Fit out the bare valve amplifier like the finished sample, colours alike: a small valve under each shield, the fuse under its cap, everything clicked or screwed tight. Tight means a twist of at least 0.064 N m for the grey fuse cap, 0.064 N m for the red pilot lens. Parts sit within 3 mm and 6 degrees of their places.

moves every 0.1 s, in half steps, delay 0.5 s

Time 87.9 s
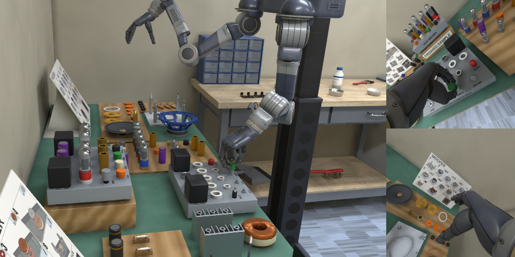C519 R440555715500600500403500475096t515488623i521606624m504606625r487607622l472604602e498566698 L537629541500600500597500525016t514470624i523440626m506440626r490457555l478458550e590602611

L501512501500502500500t500495499i499503499m500502499
L500504500500504500500t500501500i500499500m500499500
L501500499500500500500t500502500i500498500m500498500
L503498500t500503500i500497500m500496500
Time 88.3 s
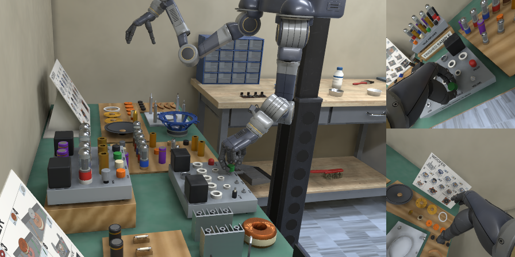C519 R440555715500600500403500475096t515488623i521606624m504606625r487607622l472604602e498566698 L536632541497600502597502525015t514470624i525440625m506440626r490457555l478458550e590602612

L501484501500498500500t500503500i500496500m500495500
L501472501t500506500i500492500m500491500r500502504l501501504
L503474500497500497500t501503500m500494500r500501503l500501503
L503484500496500496500i499496500r500502507l501502506
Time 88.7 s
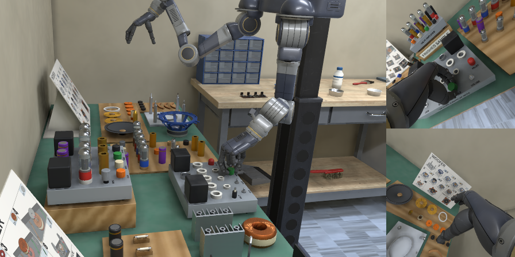C519 R440555715500600500403500475096t515488623i521606624m504606625r487607622l472604602e498566698 L536634541497600502597502523017t514471624i524439626m506439625r490457555l478458550e590602612

L503492500497500497500r500501504l500501502
Ll500500502
Lr500500502l500500502
Lt500496501i500505500m500505500r500500504l501501504
